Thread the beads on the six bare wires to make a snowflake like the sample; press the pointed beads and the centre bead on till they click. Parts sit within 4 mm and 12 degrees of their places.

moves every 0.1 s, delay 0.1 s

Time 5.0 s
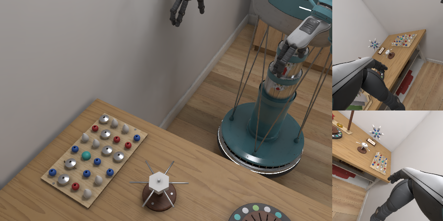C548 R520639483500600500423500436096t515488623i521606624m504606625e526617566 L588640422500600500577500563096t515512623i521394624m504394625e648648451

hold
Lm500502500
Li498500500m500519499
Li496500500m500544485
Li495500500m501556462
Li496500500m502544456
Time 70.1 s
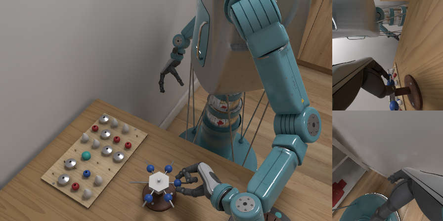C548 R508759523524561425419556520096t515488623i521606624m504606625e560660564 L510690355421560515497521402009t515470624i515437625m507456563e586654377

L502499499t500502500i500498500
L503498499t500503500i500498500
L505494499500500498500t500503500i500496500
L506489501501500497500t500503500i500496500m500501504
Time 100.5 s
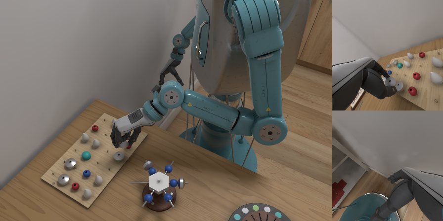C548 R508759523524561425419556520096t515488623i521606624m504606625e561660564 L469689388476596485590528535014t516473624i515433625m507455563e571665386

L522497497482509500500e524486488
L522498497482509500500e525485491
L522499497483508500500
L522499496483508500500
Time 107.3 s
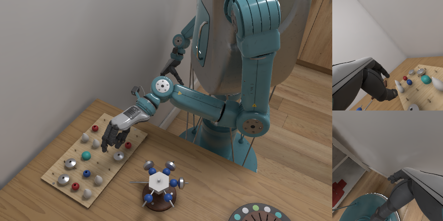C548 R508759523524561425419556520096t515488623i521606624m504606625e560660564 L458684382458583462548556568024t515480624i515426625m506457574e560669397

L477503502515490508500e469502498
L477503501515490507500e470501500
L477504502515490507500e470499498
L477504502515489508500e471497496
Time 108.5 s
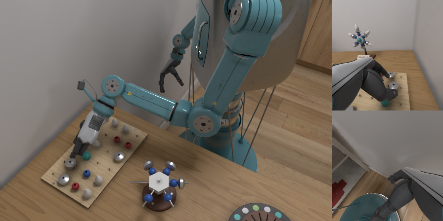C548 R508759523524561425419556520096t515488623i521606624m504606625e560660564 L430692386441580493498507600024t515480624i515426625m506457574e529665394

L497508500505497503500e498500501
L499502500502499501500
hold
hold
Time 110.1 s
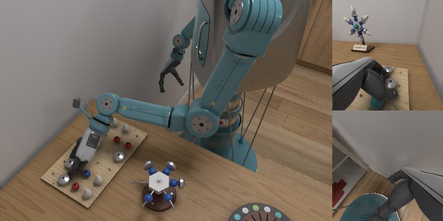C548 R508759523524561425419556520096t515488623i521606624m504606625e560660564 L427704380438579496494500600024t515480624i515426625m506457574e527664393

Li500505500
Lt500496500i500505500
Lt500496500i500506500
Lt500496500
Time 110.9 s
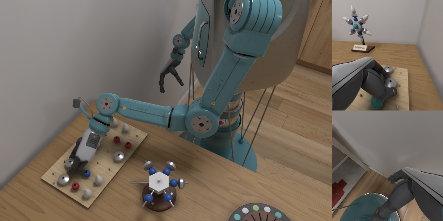C548 R508759523524561425419556520096t515488623i521606624m504606625e560660564 L427704381439579496494500600016t515475624i515433625m506457573e527664393

Lt500495499i500503499m500500497
L500499500m500500497
L500497500i501504499m500500497
L500494500t500496499m500500497
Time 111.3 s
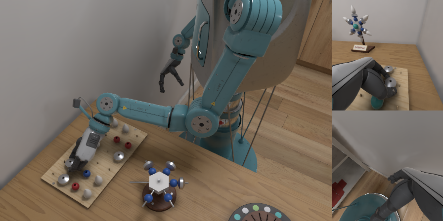C548 R508759523524561425419556520096t515488623i521606624m504606625e560660564 L427703381439579497494500600016t515475624i515432625m506456569e527665393

L500492500
L500489499m500499498
L501485498502499501500
L508480495507498502500e508500490
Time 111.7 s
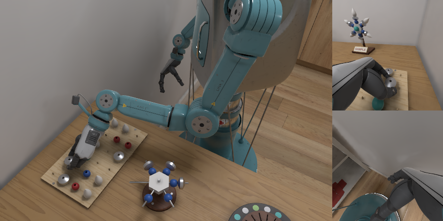C548 R508759523524561425419556520096t515488623i521606624m504606625e560660564 L427699380438579497494499600016t515475624i515432625m506456567e527664393

L516478490511498503500
L525478484514497505500
L531479481516496506500
L534481479517496506500t500495499i500505499
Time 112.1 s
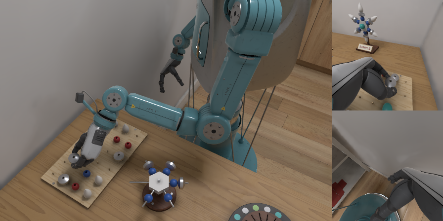C548 R508759523524561425419556520096t515488623i521606624m504606625e560660564 L435690376434575508490481598016t515475624i515432625m506455566e533665388

L534482478518497505500t500494499i500506499m500500499
L535484478518497505500t500495499i500505499m500500498e535497484
L536485479517496506500m500500499e537496486
L537487478517496506500
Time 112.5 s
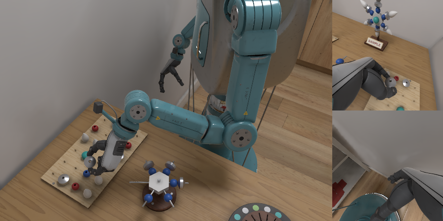C548 R508759523524561425419556520096t515488623i521606624m504606625e560660564 L452681366426563524488453587016t515475624i515433625m507455565e552665380

L537488478518496505500
L537490478518497505500m500500501
L537492478517497506500
L538494478517496506500
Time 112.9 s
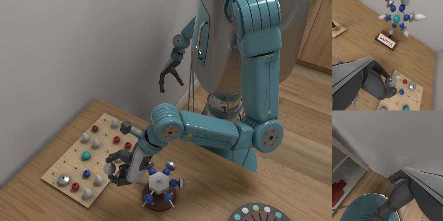C548 R508759523524561425419556520096t515488623i521606624m504606625e560660564 L467676356420549535488431571016t515475624i515432625m507456566e567662379

L538496478518496505500
L538498477518496506500
L538499478518496506500
L539502478517497506500
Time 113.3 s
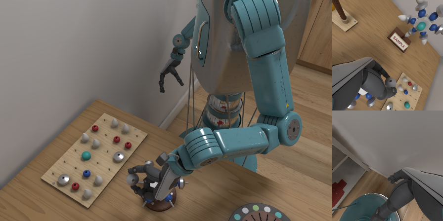C548 R508759523524561425419556520096t515488623i521606624m504606625e560660564 L484674347415532541491414550016t515475624i515432625m507456566e579660381

L539505479517497506500
L537510480518496506500
L536515481518496505500
L532523483517497505500
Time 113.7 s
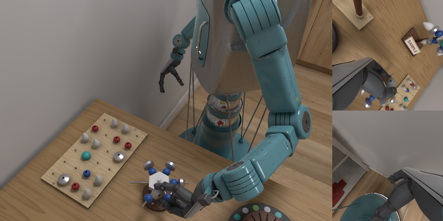C548 R508759523524561425419556520096t515488623i521606624m504606625e560660564 L498677339411516542496404528016t515475624i515432625m507456566e583659383

L527529487516497505500
L517529492514497505500
L509526497512498503500
L503517499507499502500
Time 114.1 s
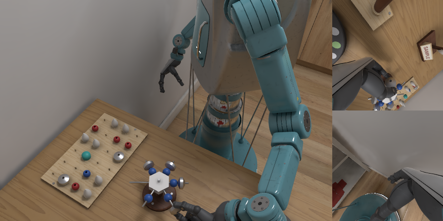C548 R508759523524561425419556520096t515488623i521606624m504606625e560660564 L508689334408499540503400504016t515475624i515432625m507456566e583659382

L501507500
hold
hold
hold
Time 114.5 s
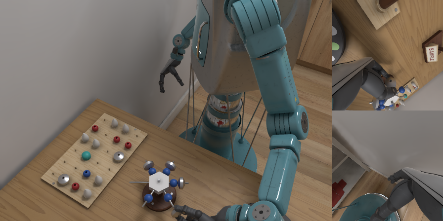C548 R508759523524561425419556520096t515488623i521606624m504606625e561660564 L508691334408497540504400502016t515475624i515432625m507456566e582659382

hold
L499500501
L498500502
L498500503
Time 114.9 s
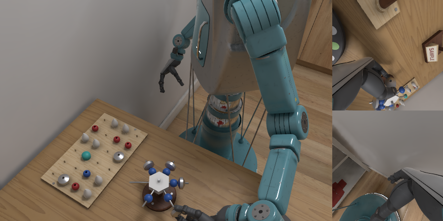C548 R508759523524561425419556520096t515488623i521606624m504606625e560660564 L508691334408498540504400502016t515475624i515432625m507456566e582659383

L498500504
L497500505
L497501506
L496501508
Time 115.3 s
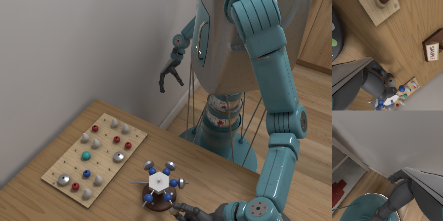C548 R508759523524561425419556520096t515488623i521606624m504606625e560660564 L507691336408498540503400502016t515475624i515432625m507456566e582659384

L494500510
L493500512
L493500512
L496500507
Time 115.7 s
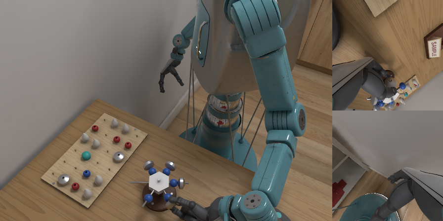C548 R508759523524561425419556520096t515488623i521606624m504606625e560660564 L504691341408498540504400502016t515475624i515432625m507456566e582661388

hold
L500500500
hold
hold
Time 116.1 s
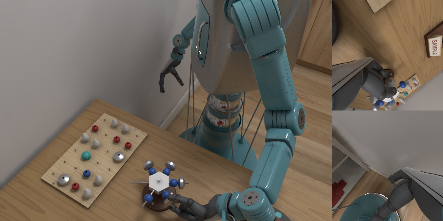C548 R508759523524561425419556520096t515488623i521606624m504606625e560660564 L504691341408498540504400502016t515475624i515432625m507456566e582661388

Lt499496499
hold
hold
hold
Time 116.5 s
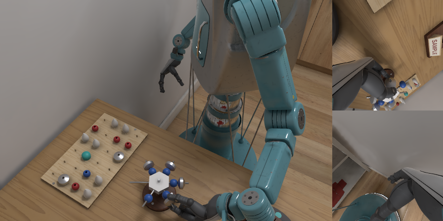C548 R508759523524561425419556520096t515488623i521606624m504606625e560660564 L504691341408497540504400502016t515475624i515433625m507456566e582661388

hold
hold
hold
hold
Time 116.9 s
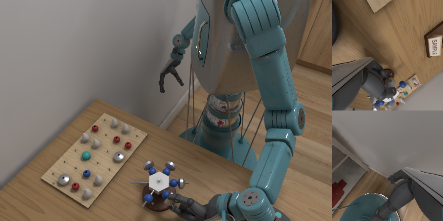C548 R508759523524561425419556520096t515488623i521606624m504606625e560660564 L504691341408497540504400502016t514475624i515433625m507456566e582661388

hold
hold
hold
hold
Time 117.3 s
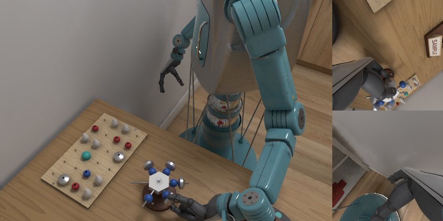C548 R508759523524561425419556520096t515488623i521606624m504606625e560660564 L504691341408498540504400502016t514475624i515433625m507456566e582661388

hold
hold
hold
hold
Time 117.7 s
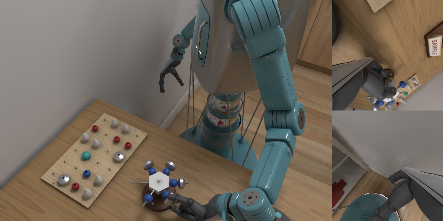C548 R508759523524561425419556520096t515488623i521606624m504606625e560660564 L504691341408497540504400502016t514475624i515433625m507456566e582661388

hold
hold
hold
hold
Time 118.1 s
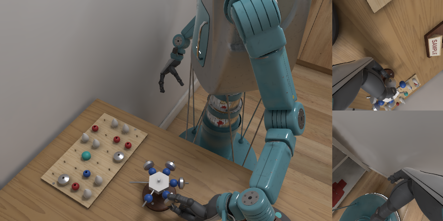C548 R508759523524561425419556520096t515488623i521606624m504606625e560660564 L504691341408497540504400502016t514475624i515433625m507456566e582661388

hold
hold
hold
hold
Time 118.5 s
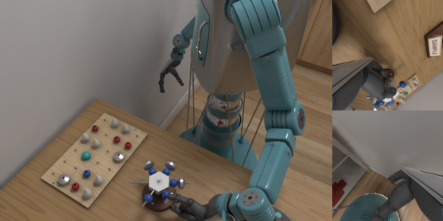C548 R508759523524561425419556520096t515488623i521606624m504606625e560660564 L504691341408497540504400502016t514475624i515433625m507456566e582661388

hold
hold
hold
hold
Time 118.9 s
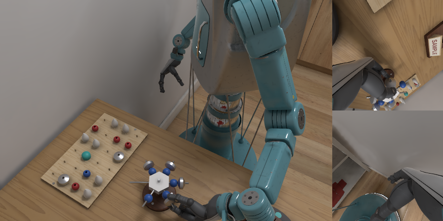C548 R508759523524561425419556520096t515488623i521606624m504606625e560660564 L504691341408497540504400502016t514475624i515433625m507456566e582661388

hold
Lt501495499i501504499
hold
hold
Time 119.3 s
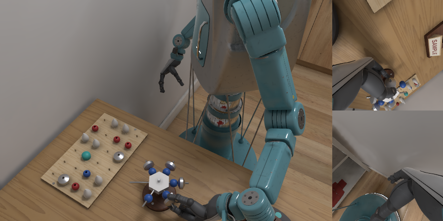C548 R508759523524561425419556520096t515488623i521606624m504606625e560660564 L504691341408497540504400502016t515475624i515432625m507456566e582661388

hold
hold
hold
hold
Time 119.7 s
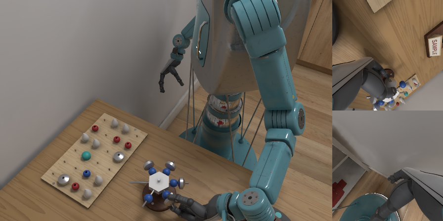C548 R508759523524561425419556520096t515488623i521606624m504606625e560660564 L504691341408497540504400502016t515475624i515432625m507456566e582661388

hold
hold
hold
hold
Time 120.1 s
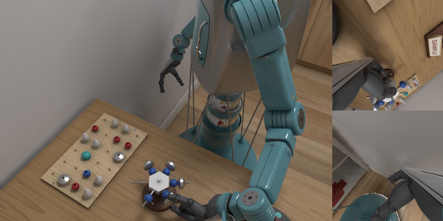C548 R508759523524561425419556520096t515488623i521606624m504606625e560660564 L504691341408497540504400502016t515475624i515432625m507456566e582661388

Lt500497500i500502500
L501500501t500499500i500501500
Lt500501500i500499500
L502500501t500502500i500499500
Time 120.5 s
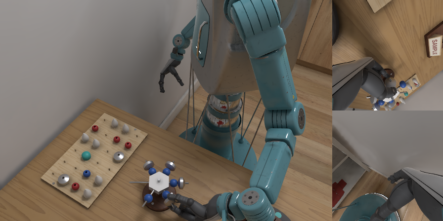C548 R508759523524561425419556520096t515488623i521606624m504606625e560660564 L504691341408497540504400502017t515475624i515431625m507455566e583661388

L502500500t500503500i500498500
L504500501t500503500i500497500
L511501503t500503500m500500501
L518500506499500500500i500497500m500501504
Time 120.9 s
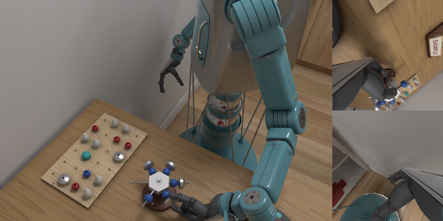C548 R508759523524561425419556520096t515488623i521606624m504606625e560660564 L506691342408498540503400502021t515478624i515429625m507455566e583661389

L519494506497501501500t500502500m500501505
L515487505494503502500m500500506
L507478503490506504500i500499500m500500504
L499470503487508505500m500500503
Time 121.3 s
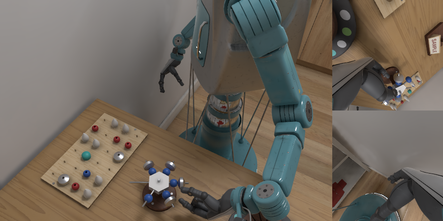C548 R508759523524561425419556520096t515488623i521606624m504606625e560660564 L513687344409499542506401509024t515480624i515427625m507456572e588659392

L489468504485509506500
L481470505485510506500
L473477506485510506500
L467485507484510506500
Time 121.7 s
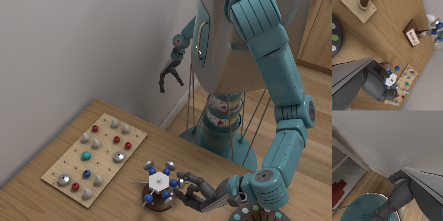C548 R508759523524561425419556520096t515488623i521606624m504606625e560660564 L506674347417502556518406531024t515480624i515426625m507457574e588659390

L464491507484509506500
L463495507484509506500
L463498507484509506500
L463500507484509506500
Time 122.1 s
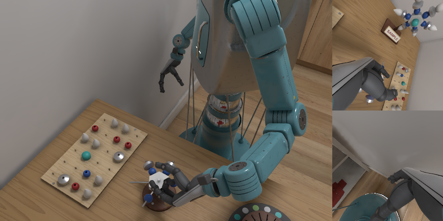C548 R508759523524561425419556520096t515488623i521606624m504606625e560660564 L490671351425510566532418548024t515480624i515426625m507457574e581661386

L463502508485509506500
L463504508485509506500
L463505507484509506500
L463507507484509506500
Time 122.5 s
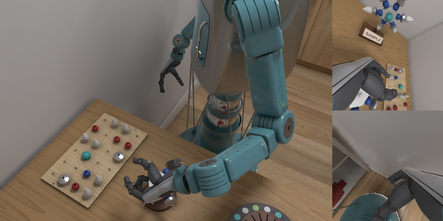C548 R508759523524561425419556520096t515488623i521606624m504606625e560660564 L476673354433518572544432559024t515480624i515426625m507457574e574663384

L464508508484509506500
L464509508484509505500e474504497
L465510508484509505500
L465512508484509506500
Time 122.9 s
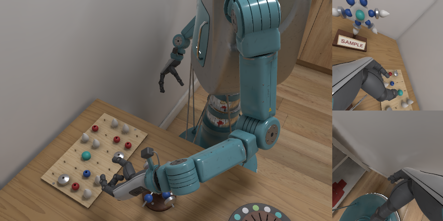C548 R508759523524561425419556520096t515488623i521606624m504606625e560660564 L461677358441530575558452565024t515480624i515426625m507457574e563664381

L466514507484509506500
L467515507484509506500
L467516507484509506500
L468517507484509506500
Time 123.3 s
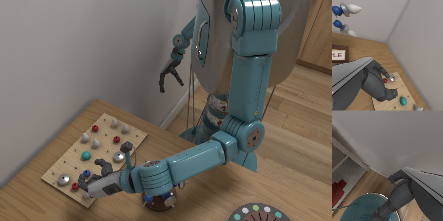C548 R508759523524561425419556520096t515488623i521606624m504606625e561660564 L447683361449543574571473565024t515480624i515426625m507457574e552665380

L469518507484509506500
L472519507485508505500
L479519505487507504500
L486518504489506504500
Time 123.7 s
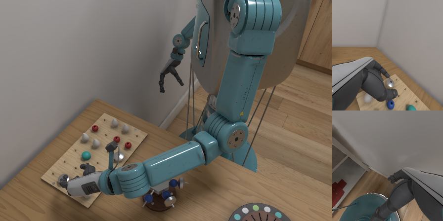C548 R508759523524561425419556520096t515488623i521606624m504606625e560660564 L434692364454555570581493558024t515480624i515426625m507457574e541663379

L493511502
hold
hold
L501500500500500500500
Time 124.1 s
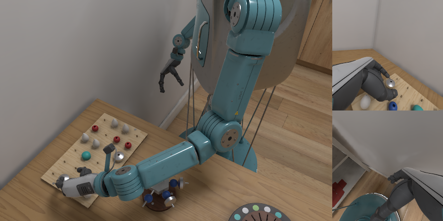C548 R508759523524561425419556520096t515488623i521606624m504606625e560660564 L432696365455559567583500555024t515480624i515426625m507457574e536663380

hold
hold
hold
L493501498
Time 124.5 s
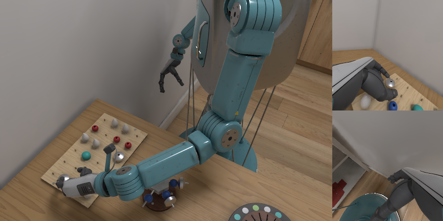C548 R508759523524561425419556520096t515488623i521606624m504606625e561660564 L432696365455559567583500555024t515480624i515426625m507457574e537663380

L487503497
L485507498
L487511500
L491512502
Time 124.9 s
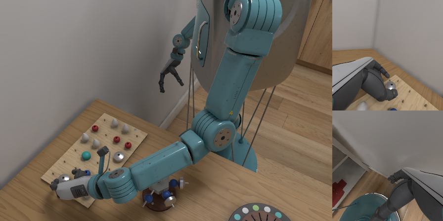C548 R508759523524561425419556520096t515488623i521606624m504606625e561660564 L427698364455559568583500555024t515480624i515426625m507457574e532661379

L494513503
L497512503
L498509502
L499505501
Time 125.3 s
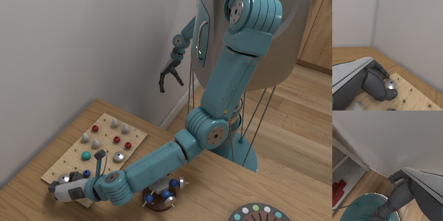C548 R508759523524561425419556520096t515488623i521606624m504606625e561660564 L425704365455559568583500555024t515480624i515426625m507457574e527660380

hold
hold
L500500500t500498500i500502500
Lt500495500i500505500
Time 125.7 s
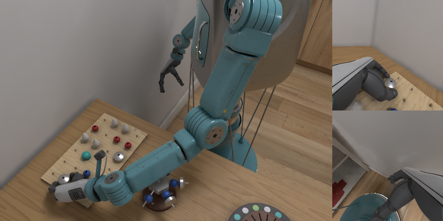C548 R508759523524561425419556520096t515488623i521606624m504606625e561660564 L424704365455559567583500555024t515480624i515426625m507457574e527660381

hold
Lt500496500i500505500
Lt500497500i500505500
Lt500497500i500505500
